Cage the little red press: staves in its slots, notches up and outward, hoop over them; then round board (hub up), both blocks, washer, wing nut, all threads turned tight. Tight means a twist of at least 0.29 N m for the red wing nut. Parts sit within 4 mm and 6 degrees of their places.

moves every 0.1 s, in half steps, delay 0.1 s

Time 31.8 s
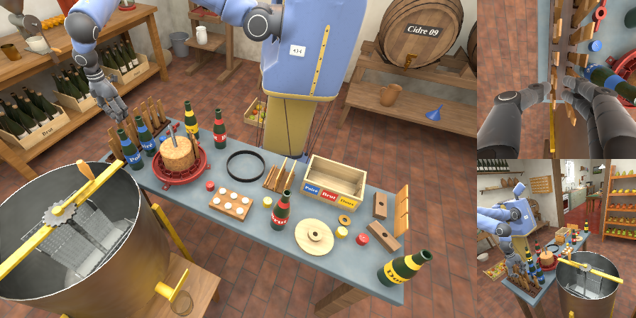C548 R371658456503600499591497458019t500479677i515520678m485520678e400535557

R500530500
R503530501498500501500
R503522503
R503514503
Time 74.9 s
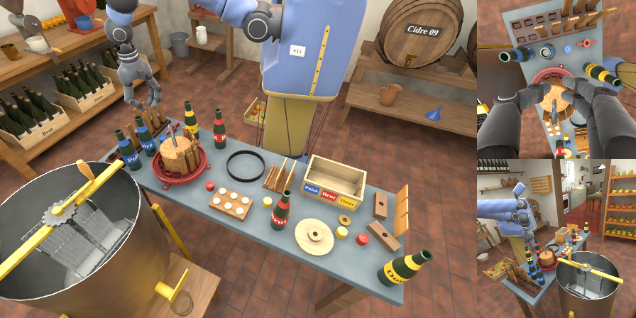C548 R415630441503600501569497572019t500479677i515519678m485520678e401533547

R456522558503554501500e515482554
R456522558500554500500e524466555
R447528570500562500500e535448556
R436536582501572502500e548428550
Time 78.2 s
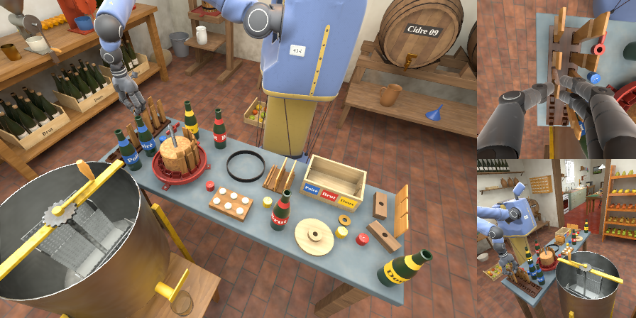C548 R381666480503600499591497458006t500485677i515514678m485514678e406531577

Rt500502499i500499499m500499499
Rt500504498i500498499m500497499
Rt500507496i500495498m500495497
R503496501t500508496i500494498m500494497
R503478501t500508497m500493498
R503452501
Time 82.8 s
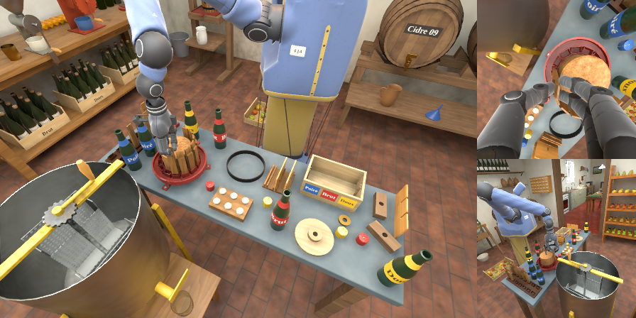C548 R440652401499600500495500600003t500487677i515513678m485512678e419513497

R501510502
R503514501
R504516499
R504516499
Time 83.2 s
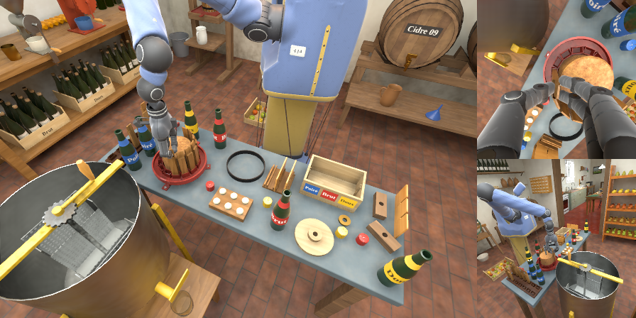C548 R440656401499600500495500600003t500487677i515513678m485512678e419514495

R502512499502500499500
R503506501
hold
hold
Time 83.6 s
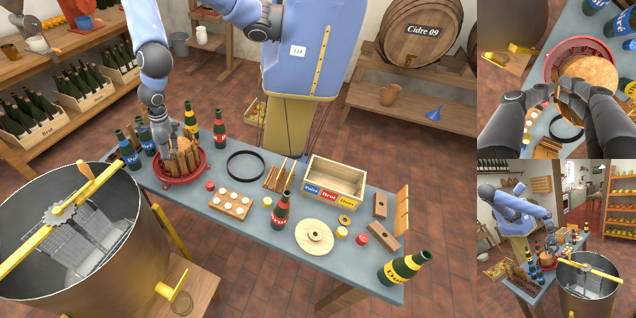C548 R440659401499600501495499600003t500487677i515513678m485512678e419515493

Rt500507497i500494498m500495499
Rt500503499i500497499m500498499
Rt500499500i500501500m500501500
Rt500498500i500502500m500502500
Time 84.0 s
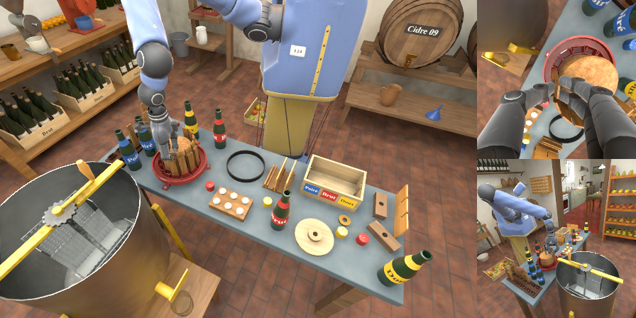C548 R440658401499600501495499600004t500487677i515514678m485513678e419515493

Rt500497500i500503500m500503500
Rt500496500i500504500m500504500
Rt500494500i500505500m500505500
hold
Ri500502500
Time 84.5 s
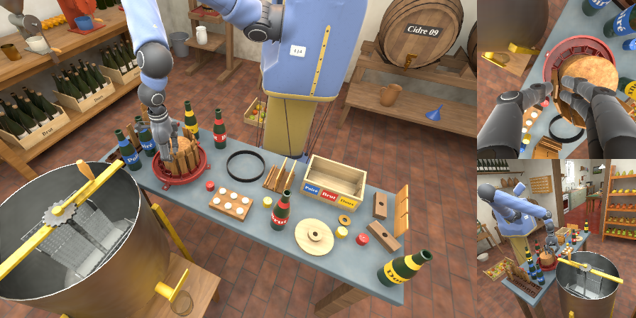C548 R440658401499600501495499600016t500480677i515519678m485519678e419515493

hold
R503496501m500501500
R503480501
R503458501
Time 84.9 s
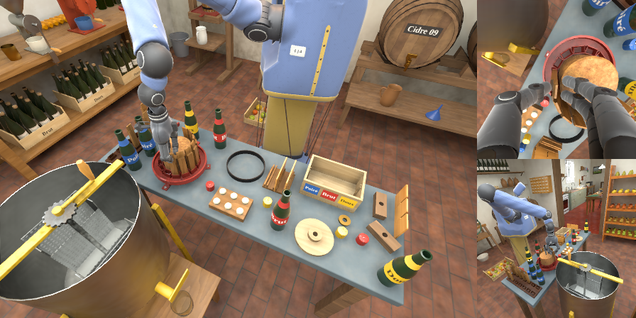C548 R440658401499600501495499600018t500479677i515520678m485520678e419515493

R503432501
R503412503e510470526
R499396509501510502500e510468537
R490388520501524502500
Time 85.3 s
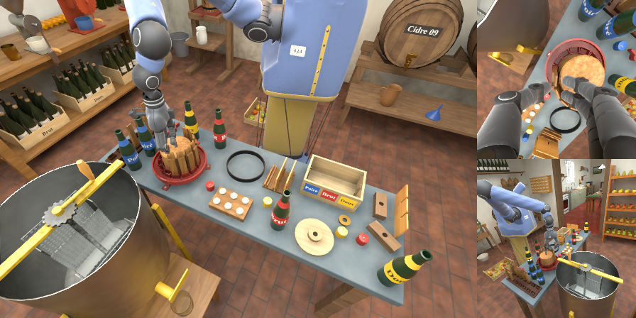C548 R440642401499600501496499600019t500479677i515520678m485520678e421510498

R472408551502538499500
R454440586502550499500
R440474608502560499500
R437496613502564499500
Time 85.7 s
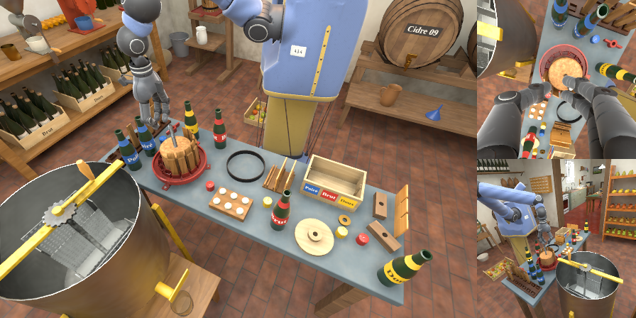C548 R432626415500600501527499596019t500479677i515520678m485520678e418506516

R443508604503564501500
R452512593503558501500
R458514585504554501500
R460516578504552501500
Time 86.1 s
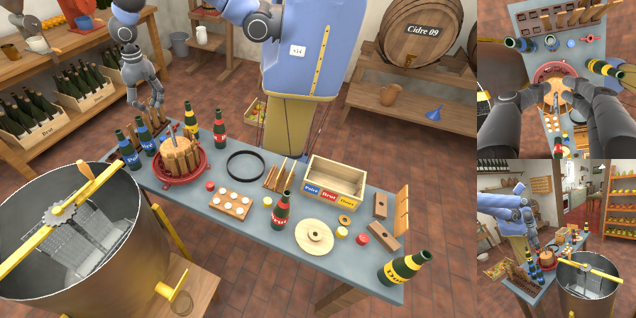C548 R420628436501600501567499575019t500479677i515520678m485520678e408517540

R462518571503548501500e483542564
R463520569503546501500e503506562
R463522575502550499500e524470562
R459524582502556499500e541446562
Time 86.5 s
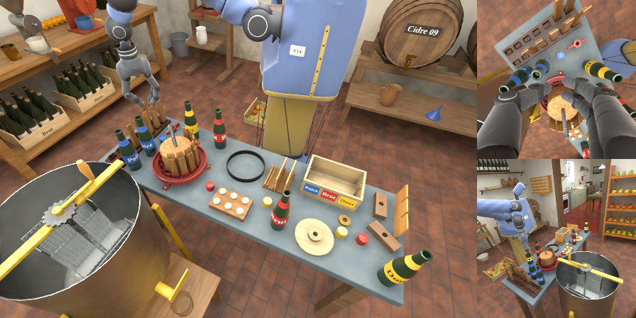C548 R411632451502600501589497546019t500479677i515520678m485520678e405525556

R455530588500560500500e553432559
R447536597501564502500e549446560
R445540602500564500500e528486569
R447544597500558500500
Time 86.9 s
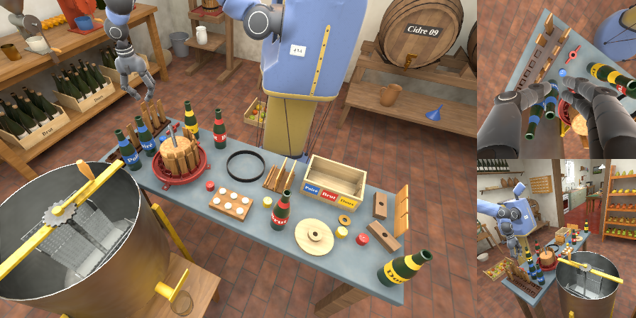C548 R400640471503600500600497500019t500479677i515520678m485520678e415512570

R453546589500550500500
R464546572501538502500
R473544553501530502500
R487540531501522502500
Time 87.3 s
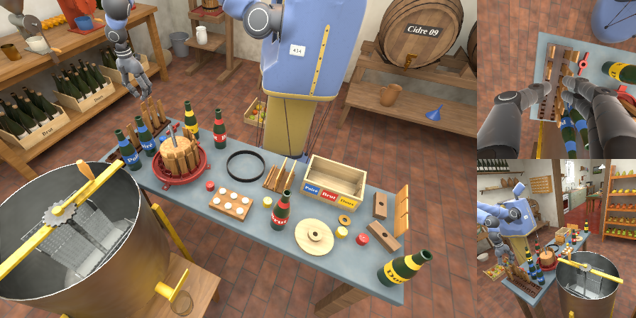C548 R389651489504600499594496466019t500479677i515520678m485520678e417516584

R496534514501514502500
R499518504
R501502502500502500500
hold
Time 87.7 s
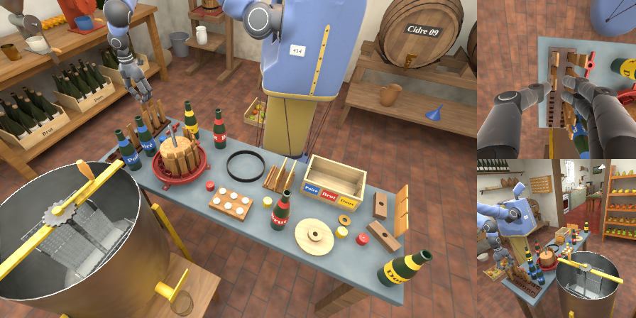C548 R387657492503600499591497458019t500479677i515520678m485520678e416519586

hold
R500510500
R497526499501498502500
R497532499
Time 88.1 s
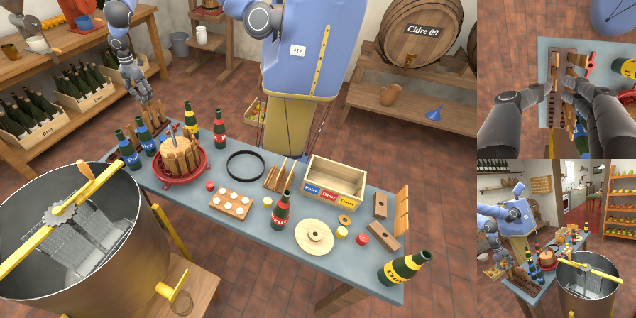C548 R387660492503600499591497458019t500479677i515520678m485520678e415521585

R502530499
R503520501
R505512503
hold
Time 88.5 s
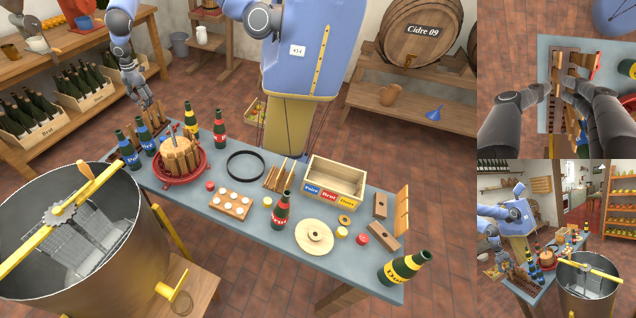C548 R387665491503600499591497458019t500479677i515520678m485520678e413523584

R503500501
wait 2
Rt500505500i500496500m500496500
R503496501t500506500i500495500m500495500
Ri500495500m500495500
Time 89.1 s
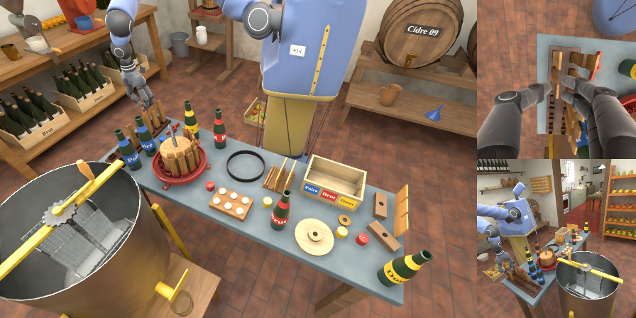C548 R387666491503600499591497458017t500480677i515519678m485520678e412524584

Rt500506500i500495500m500495500
Rt500506500i500495500m500495500
Rt500506500i500495500m500495500
Rt500502499i500498499m500498499
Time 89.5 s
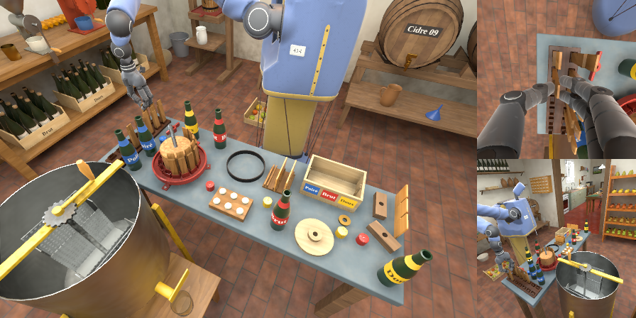C548 R387666491503600499591497458005t500486677i515514678m485514679e413524584

Rt500505497i500496498m500496498
Rt500508496i500494497m500494497
Rt500508496
R503492501t500509496i500493497m500493497
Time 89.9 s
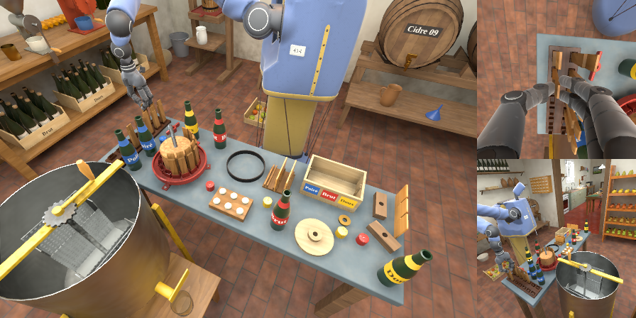C548 R387666491503600499591497458003t500487677i515513678m485513678e412524584

R503470501
R503446501
R503420501500494500500
R504400501500484500500
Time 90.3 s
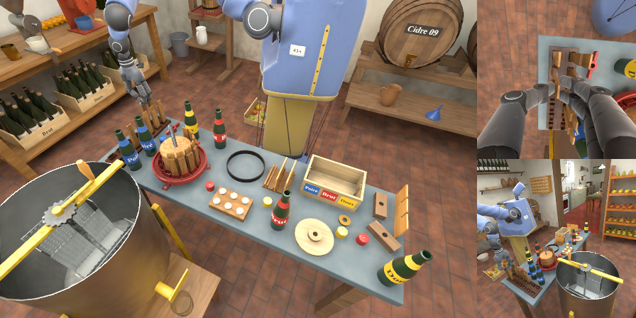C548 R387658491503600499591497459003t500487677i515513678m485513678e415521585

R508386491500476500500
R512378479500470500500
R519380460500464500500
R529390440500460500500e525444454
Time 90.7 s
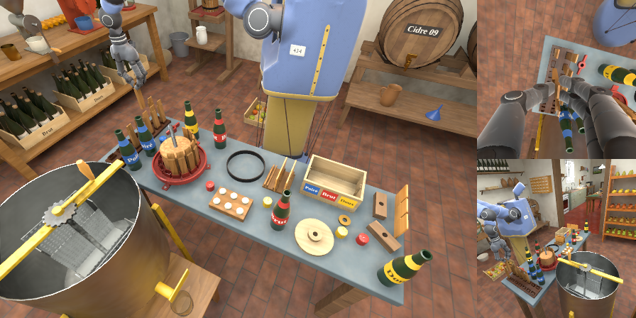C548 R389633488502600499597498477003t500487677i515513678m485513678e423509587

R538408421502458499500
R544424408502456499500
R549440396500456500500
R551456391498454501500
